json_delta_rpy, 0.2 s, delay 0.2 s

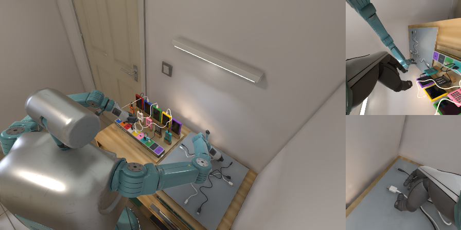R 526 -582 831, 37 -18 -91, -43 -90 0, 15, tips 17 26 106, 17 68 108, 6 43 74. L 436 -69 1103, 66 -43 -61, 54 84 -1, 17, tips 15 -24 124, 16 -69 125, 6 -43 74. Base. Camera -186 -402 1843, 69 13 -71, 28 -96 9

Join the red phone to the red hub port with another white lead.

{"right": {"position": {"x": 11.6, "y": -6.5, "z": -6.1}, "rotation": {"roll": 0.0, "pitch": 0.0, "yaw": 1.0}}}
